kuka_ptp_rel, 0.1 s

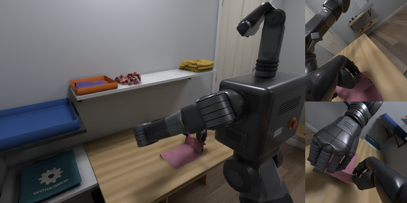R joints 48 33 -64 81 96 -60 -61, 442 -76 868, -5 13 -99, 1 99 13, 0, tips 17 43 122, 21 57 125, 4 56 124, -13 54 121, -28 55 109. L joints 57 23 -92 101 62 -36 -7, 330 -90 867, 1 -14 -99, -8 99 -15, 0, tips 15 -42 122, 21 -56 125, 4 -57 124, -13 -53 122, -28 -54 109. Torso joints 390. Base. Camera -305 628 1493, 81 -47 -35, -52 -85 -5

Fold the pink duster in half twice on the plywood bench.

R: PTP_REL {A1 1.79, A2 -0.62, A3 -1.93, A4 0.69, A5 -0.84, A6 0.35, A7 2.67}
R: GRIP(0.5)
L: PTP_REL {A1 0.46, A2 1.78, A3 0.08, A4 1.32, A5 1.56, A6 0.51, A7 -1.36}
